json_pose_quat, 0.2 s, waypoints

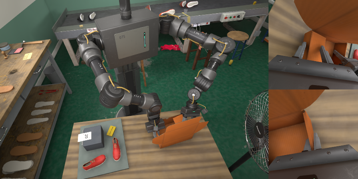R 554 -41 22, 43 -5 -90, -11 -99 0, 6. L 580 151 75, 43 -38 -82, -10 -92 37, 49. Base. Camera 929 -266 919, -67 20 -72, 36 93 -8
{"right": {"position": [0.554, -0.041, 0.022], "rotation": [0.014, 0.974, -0.054, 0.219], "gripper": 0.006}, "left": {"position": [0.580, 0.151, 0.075], "rotation": [0.195, 0.954, -0.008, 0.227], "gripper": 0.049}, "base": [0.000, 0.000, 0.000]}

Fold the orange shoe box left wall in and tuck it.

{"right": {"position": [0.557, -0.042, 0.015], "rotation": [0.016, 0.969, -0.053, 0.242], "gripper": 0.000}, "left": {"position": [0.583, 0.148, 0.057], "rotation": [0.068, 0.968, -0.040, 0.239], "gripper": 0.038}}
